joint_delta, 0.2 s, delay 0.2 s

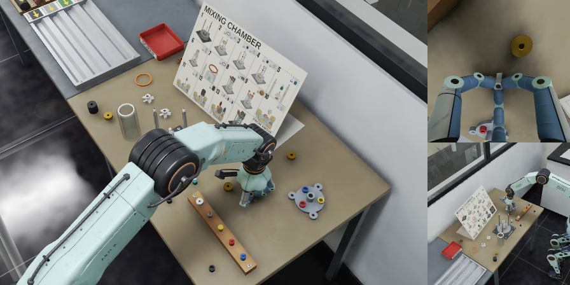R joints 3 54 69 1 47 -17, 594 -37 9, 0 0 -100, 97 22 0, 12, tips 0 -15 133, 12 6 133, -12 7 133. Torso joints 219. Base. Camera -10 -431 1235, 45 39 -81, 65 -76 -1

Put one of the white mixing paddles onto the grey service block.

R499491506500503502488t500502498i497498498m504498497
